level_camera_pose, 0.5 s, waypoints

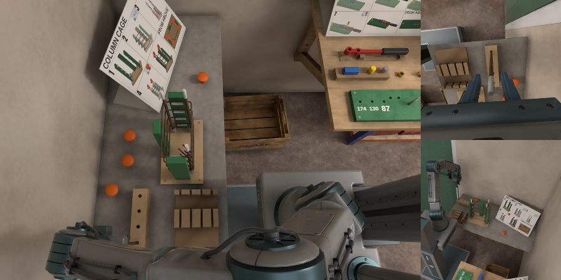R -221 733 -31, 1 100 0, -100 1 -2, 36. Base. Camera 1028, 1 95 31, 100 -2 0
R445683242501600500400501498036 B500500500

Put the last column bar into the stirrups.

R445685242501600500400501499036 B501500500
